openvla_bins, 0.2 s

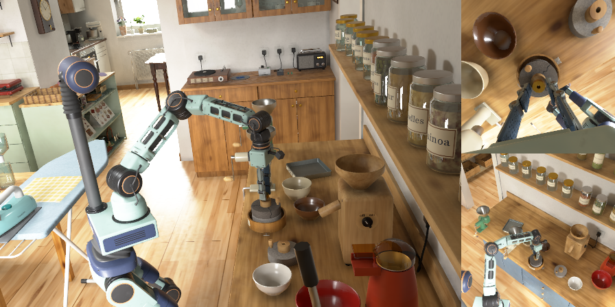R 130 145 1720, 10 92 37, -41 38 -83, 38. Base. Camera 929, -10 -92 -38

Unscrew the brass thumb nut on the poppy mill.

128 128 128 136 206 160 70 128 128 128
